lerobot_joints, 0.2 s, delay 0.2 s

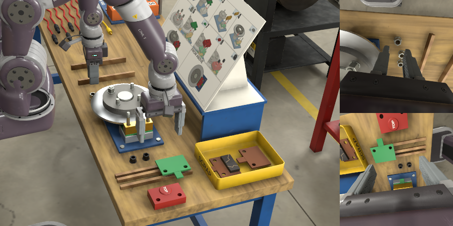R joints 16 5 46 99 0 30 -104, 374 -279 161, 0 0 -100, -100 4 0, 94. L joints -10 19 40 115 2 6 -2, 326 142 85, 0 0 -100, 16 99 0, 31. Torso joints 750. Base. Camera -112 -1325 1070, 35 72 -59, 91 -40 6
{"right_j1.pos": 16.1, "right_j2.pos": 5.5, "right_j3.pos": 46.1, "right_j4.pos": 98.8, "right_j5.pos": 0.3, "right_j6.pos": 29.6, "right_j7.pos": -104.0, "right_grip.pos": 100, "left_j1.pos": -9.8, "left_j2.pos": 19.1, "left_j3.pos": 40.3, "left_j4.pos": 114.7, "left_j5.pos": 2.4, "left_j6.pos": 5.9, "left_j7.pos": -2.0, "left_grip.pos": 33, "t1.pos": 750.4, "forward.pos": 0.0, "left.pos": 0.0, "turn_left.pos": 0.0}

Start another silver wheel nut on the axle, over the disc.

{"right_j1.pos": 16.1, "right_j2.pos": 5.5, "right_j3.pos": 46.1, "right_j4.pos": 98.8, "right_j5.pos": 0.2, "right_j6.pos": 29.6, "right_j7.pos": -103.9, "right_grip.pos": 100, "left_j1.pos": -8.8, "left_j2.pos": 19.7, "left_j3.pos": 40.8, "left_j4.pos": 114.6, "left_j5.pos": 3.1, "left_j6.pos": 4.9, "left_j7.pos": 3.2, "left_grip.pos": 34, "t1.pos": 750.4, "forward.pos": -0.1, "left.pos": 0.1, "turn_left.pos": 0.0}
